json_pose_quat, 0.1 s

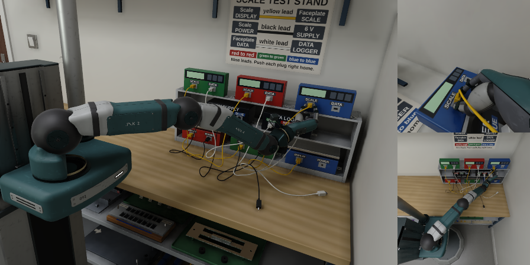R 589 690 284, -3 87 49, 100 3 1, 4, tips 18 32 125, 23 57 126, 6 45 65. Base. Camera 653 -456 584, -39 84 -37, 90 43 5
{"arm": {"position": [0.589, 0.690, 0.284], "rotation": [0.617, -0.350, -0.364, -0.604], "gripper": 0.004, "thumb": [0.018, 0.032, 0.125], "index": [0.023, 0.057, 0.126], "middle": [0.006, 0.045, 0.065]}, "base": [0.000, 0.000, 0.000]}

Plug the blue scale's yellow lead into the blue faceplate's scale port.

{"arm": {"position": [0.589, 0.693, 0.286], "rotation": [0.616, -0.349, -0.366, -0.604], "gripper": 0.015, "thumb": [0.015, 0.025, 0.124], "index": [0.016, 0.070, 0.125], "middle": [0.006, 0.043, 0.073]}, "base": [0.000, 0.000, 0.001]}
